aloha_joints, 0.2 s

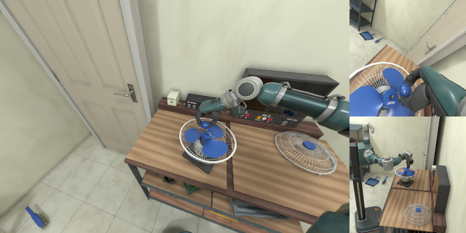R joints 116 71 -112 112 112 -54 -24, 483 -202 216, 1 0 -100, 52 85 1, 28, tips 15 23 124, 24 66 126, 7 66 126, -10 43 56, -22 42 51. Torso joints 716. Base. Camera 135 -17 594, 74 -10 -67, -14 -99 0
[2.019, 1.247, -1.957, 1.958, 1.958, -0.946, -0.423, 0.29, 0.015, 0.023, 0.124, 0.024, 0.066, 0.126, 0.007, 0.066, 0.126, -0.010, 0.043, 0.056, -0.022, 0.042, 0.051, 0.716, 0.000, 0.000, 0.000]

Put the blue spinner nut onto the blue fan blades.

[2.034, 1.311, -1.966, 2.023, 1.946, -0.966, -0.422, 0.13, 0.016, 0.038, 0.121, 0.023, 0.059, 0.124, 0.006, 0.059, 0.123, -0.010, 0.043, 0.056, -0.021, 0.042, 0.051, 0.715, 0.000, 0.000, 0.000]
